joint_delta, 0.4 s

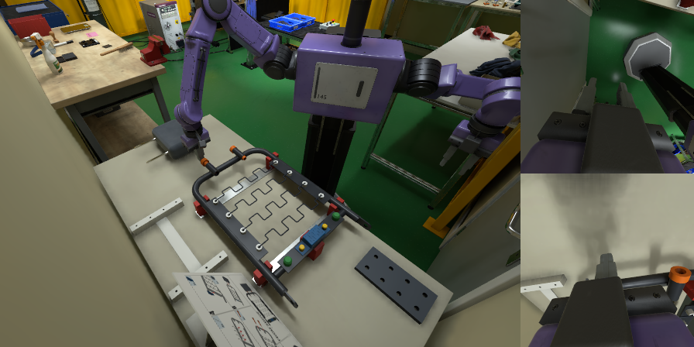R joints 157 36 -27 115 -26 -36 120, 370 -478 87, 0 0 -100, -86 51 0, 0. L joints 147 96 52 134 -29 -137 63, 340 350 251, 0 0 -100, -50 -87 0, 40. Torso joints 756. Base. Camera 979 -17 750, -65 -22 -73, -31 95 -2

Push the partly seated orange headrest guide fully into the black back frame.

R486490519500506503512501 L500500500500499501499500 B500500500
